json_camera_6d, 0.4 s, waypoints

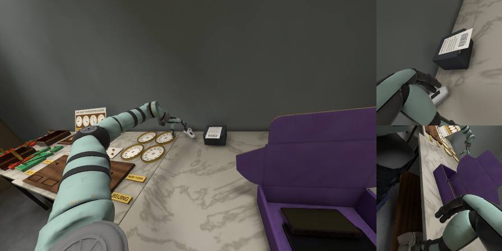R 460 279 -70, 21 86 46, -50 -31 81, 44, tips 13 11 105, 18 68 105, 4 68 105. L -49 41 718, 21 87 46, -82 41 -40, 70, tips 12 2 104, 18 -80 106, 3 -81 105. Base. Head 46 16. Camera 461, -21 -87 -46
{"right": {"position": [0.460, 0.279, -0.070], "rotation": [-0.842, 0.395, -0.367, -0.498, -0.310, 0.810], "gripper": 0.044, "thumb": [0.013, 0.011, 0.105], "index": [0.018, 0.068, 0.105], "middle": [0.004, 0.068, 0.105]}, "left": {"position": [-0.049, 0.041, 0.718], "rotation": [0.535, 0.289, -0.794, -0.818, 0.410, -0.403], "gripper": 0.070, "thumb": [0.012, 0.002, 0.104], "index": [0.018, -0.080, 0.106], "middle": [0.003, -0.081, 0.105]}, "base": [0.000, 0.000, 0.000], "head": [0.803, 0.279]}

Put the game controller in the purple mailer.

{"right": {"position": [0.463, 0.281, -0.072], "rotation": [-0.842, 0.394, -0.368, -0.499, -0.313, 0.808], "gripper": 0.044, "thumb": [0.013, 0.011, 0.105], "index": [0.017, 0.068, 0.105], "middle": [0.004, 0.068, 0.105]}, "left": {"position": [-0.048, 0.040, 0.715], "rotation": [0.535, 0.293, -0.792, -0.819, 0.408, -0.402], "gripper": 0.069, "thumb": [0.012, 0.002, 0.104], "index": [0.018, -0.080, 0.106], "middle": [0.003, -0.081, 0.105]}, "base": [-0.003, 0.029, -0.035], "head": [0.803, 0.280]}
